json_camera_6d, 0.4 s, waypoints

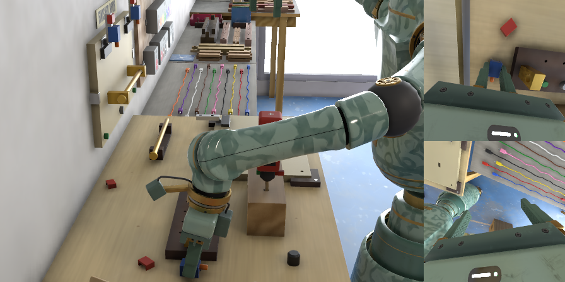R 154 -384 1754, 0 93 37, -51 -32 80, 110. L -34 208 1006, -21 89 40, 17 -37 91, 23. Base. Camera 593, 0 -92 -38
{"right": {"position": [0.154, -0.384, 1.754], "rotation": [-0.859, 0.194, -0.474, -0.512, -0.320, 0.797], "gripper": 0.110}, "left": {"position": [-0.034, 0.208, 1.006], "rotation": [-0.964, -0.256, 0.074, 0.170, -0.375, 0.911], "gripper": 0.023}, "base": [0.000, 0.000, 0.000]}

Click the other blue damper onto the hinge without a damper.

{"right": {"position": [0.154, -0.384, 1.754], "rotation": [-0.859, 0.194, -0.474, -0.512, -0.320, 0.797], "gripper": 0.110}, "left": {"position": [-0.034, 0.163, 0.991], "rotation": [-0.964, -0.256, 0.074, 0.170, -0.374, 0.912], "gripper": 0.017}, "base": [0.000, 0.000, 0.000]}
